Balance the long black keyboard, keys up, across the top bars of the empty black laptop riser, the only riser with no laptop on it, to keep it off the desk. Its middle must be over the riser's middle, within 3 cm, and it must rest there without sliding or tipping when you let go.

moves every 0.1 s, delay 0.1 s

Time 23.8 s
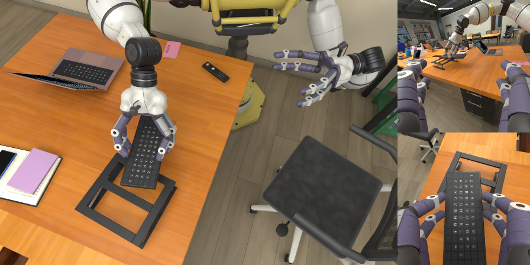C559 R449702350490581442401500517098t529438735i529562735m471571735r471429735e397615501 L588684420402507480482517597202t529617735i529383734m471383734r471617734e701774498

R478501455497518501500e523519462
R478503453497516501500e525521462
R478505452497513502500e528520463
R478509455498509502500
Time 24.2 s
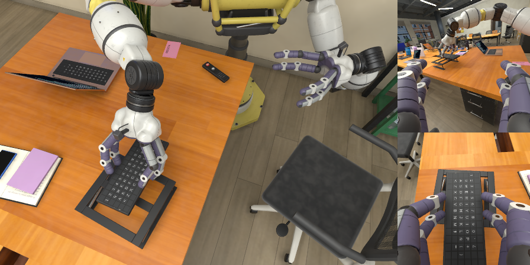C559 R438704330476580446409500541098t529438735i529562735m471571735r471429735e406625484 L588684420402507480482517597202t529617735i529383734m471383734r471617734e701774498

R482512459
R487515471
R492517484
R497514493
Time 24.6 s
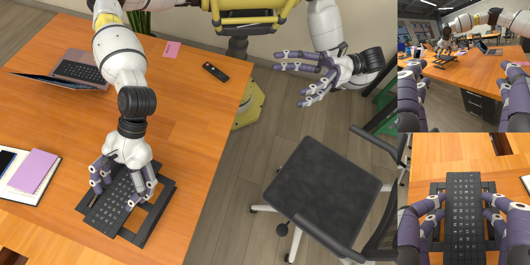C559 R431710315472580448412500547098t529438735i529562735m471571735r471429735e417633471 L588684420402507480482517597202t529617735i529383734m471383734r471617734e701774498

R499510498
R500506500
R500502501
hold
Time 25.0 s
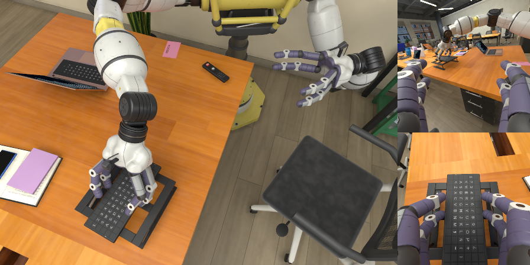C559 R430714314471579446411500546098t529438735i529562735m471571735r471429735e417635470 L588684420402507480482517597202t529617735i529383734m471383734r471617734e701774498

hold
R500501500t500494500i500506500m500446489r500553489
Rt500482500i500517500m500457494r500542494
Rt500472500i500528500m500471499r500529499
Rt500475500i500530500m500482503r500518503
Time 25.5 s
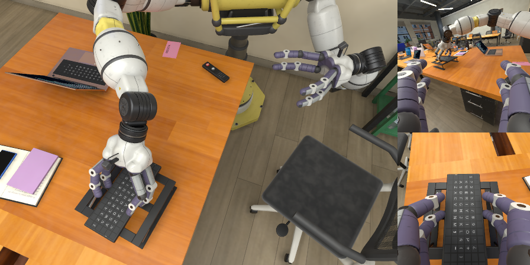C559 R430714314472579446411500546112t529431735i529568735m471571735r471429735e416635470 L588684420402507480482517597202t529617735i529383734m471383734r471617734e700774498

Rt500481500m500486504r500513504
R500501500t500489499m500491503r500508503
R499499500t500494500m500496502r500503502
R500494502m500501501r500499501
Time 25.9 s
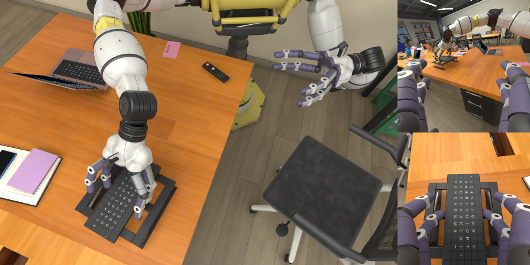C559 R430713314472579446411500546169t529402735i529597735m471572738r471428738e416635470 L588684420402507480482517597202t529617735i529383734m471383734r471617734e700774498

R501484507m500506500r500494500
R502473514t500501500m500511499r500490499
R504467524m500519497r500482497
R505467532502500499500t500502500m500519496r500482496
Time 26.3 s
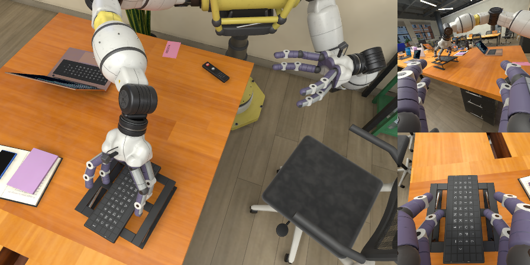C559 R431706317471579445411500546172t529400735i529598735m471578739r471422739e415631474 L588684420402507480482517597202t529617735i529383734m471383734r471617734e700774498

R506469538503500498500m500514497r500486497
R506472539504500498500m500508498r500492498
R505477538505500498500e485489520
R505483533505501498500
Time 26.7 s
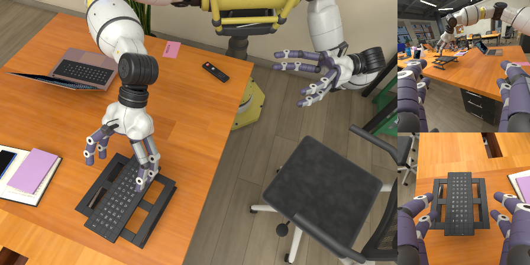C559 R434693333473580446411500546170t529402735i529598735m471596735r471404735e407622485 L588684420402507480482517597202t529617735i529383734m471383734r471617734e700774498

R504488526504501498500
R503493517
R501497508
hold
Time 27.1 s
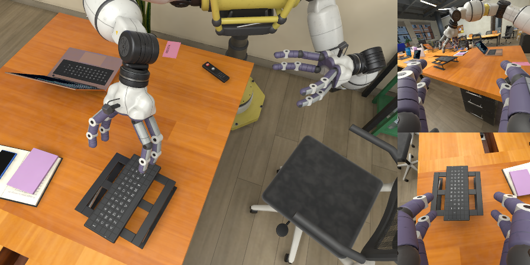C559 R436687345474582449411501546170t529402735i529598735m471598735r471403735e402619492 L588684420402507480482517597202t529617735i529383734m471383734r471617734e700774498

hold
hold
hold
hold
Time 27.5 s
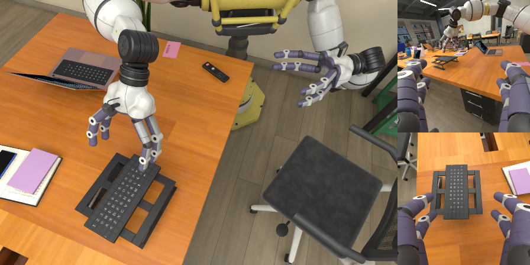C559 R436687345474583450411500546170t529402735i529598735m471598735r471403735e403619492 L588684420402507480482517597202t529617735i529383734m471383734r471617734e700774498

hold
hold
hold
hold
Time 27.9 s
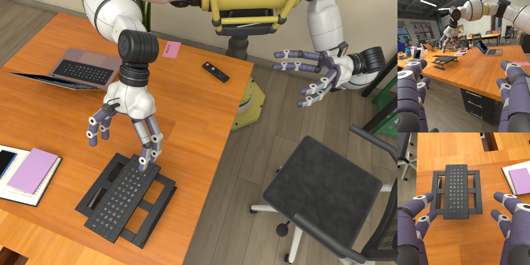C559 R436687345474583450411500546170t529402735i529598735m471598735r471403735e403619492 L588684420402507480482517597202t529617735i529383734m471383734r471617734e700774498

hold
hold
hold
hold
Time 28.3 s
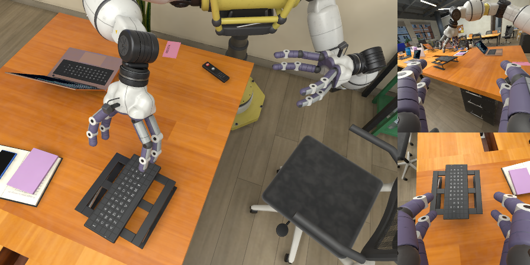C559 R436687345474583450411500546170t529402735i529598735m471598735r471403735e403619492 L588684420402507480482517597202t529617735i529383734m471383734r471617734e700774498

done
